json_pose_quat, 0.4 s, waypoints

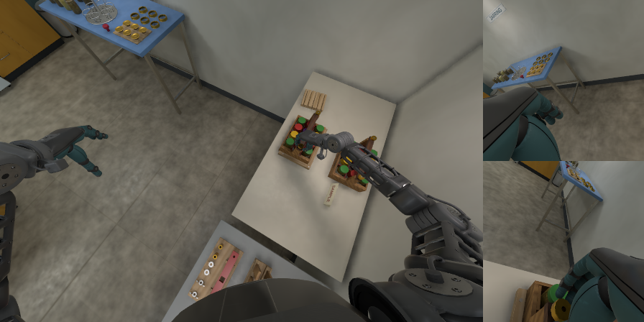R 511 -380 955, 0 0 -100, 89 45 0, 30, tips 15 24 124, 23 69 126, 6 69 126, -10 41 65. L 461 363 1290, 0 0 -100, -100 0 0, 96, tips 15 12 123, 21 -106 124, 4 -106 125, -13 -107 122. Base. Camera 213 -10 1721, 33 -6 -94, -18 -98 0
{"right": {"position": [0.511, -0.380, 0.955], "rotation": [0.002, 0.523, 0.852, -0.001], "gripper": 0.030, "thumb": [0.015, 0.024, 0.124], "index": [0.023, 0.069, 0.126], "middle": [0.006, 0.069, 0.126], "ring": [-0.010, 0.041, 0.065]}, "left": {"position": [0.461, 0.363, 1.290], "rotation": [0.000, 0.707, -0.707, 0.000], "gripper": 0.096, "thumb": [0.015, 0.012, 0.123], "index": [0.021, -0.106, 0.124], "middle": [0.004, -0.106, 0.125], "ring": [-0.013, -0.107, 0.122]}, "base": [0.000, 0.000, 0.000]}

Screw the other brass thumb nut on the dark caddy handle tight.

{"right": {"position": [0.512, -0.381, 0.957], "rotation": [0.004, 0.246, 0.969, 0.006], "ring": [-0.010, 0.041, 0.066]}}
